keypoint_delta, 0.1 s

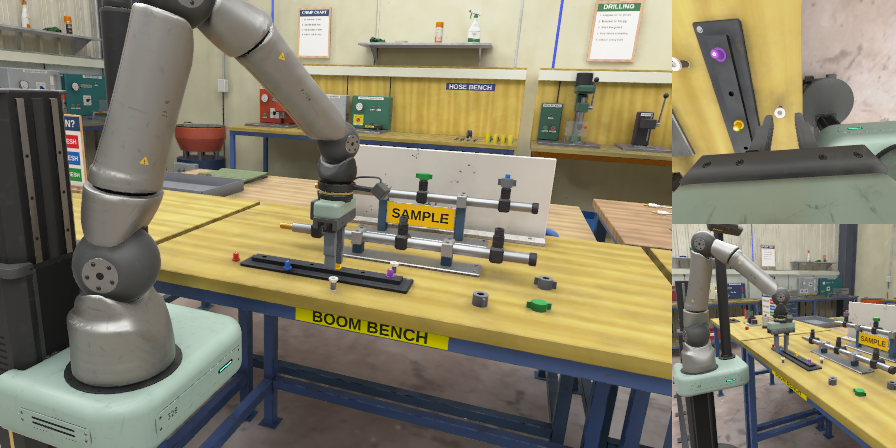R 7 306 897, 0 100 -1, -33 -1 -94, 30. Base. Camera 372, 1 25 97, 100 -4 0

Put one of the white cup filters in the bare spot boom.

R500515507500500500500500500 B500500500
